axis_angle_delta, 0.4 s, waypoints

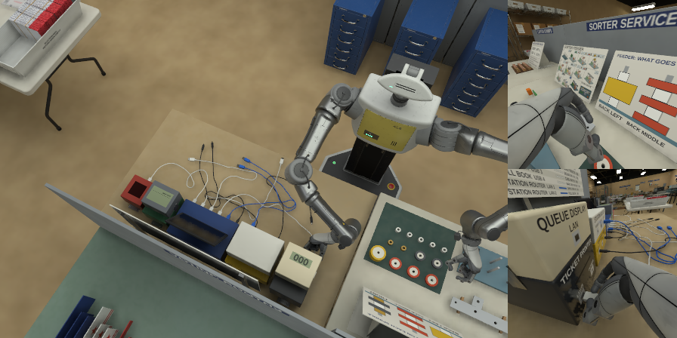R 699 -57 40, 64 6 -76, 0 -100 -7, 2, tips 18 40 122, 18 67 123, 7 48 67, -12 47 60. L 558 459 223, 46 -27 -85, -50 -87 0, 12, tips 16 -31 122, 18 -71 123, 7 -47 80, -11 -43 71. Base. Camera 1136 -30 1838, -36 -24 -90, -46 89 -5

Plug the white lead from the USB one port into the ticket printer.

right position: 1.5 -0.1 0.0; rotation: 0.17 -0.96 -0.22 0.2; gripper: 0.0; thumb: 0.6 3.7 -2.3; index: 0.9 -3.7 -2.8; middle: 0.0 0.0 0.0; ring: 0.0 0.0 0.0
left position: 0.1 0.0 0.0; gripper: 1.2; thumb: 0.0 0.0 0.0; index: 0.0 0.0 0.0; middle: 0.0 0.0 0.0; ring: -0.1 0.0 0.0
base: 0.0 0.1 0.0
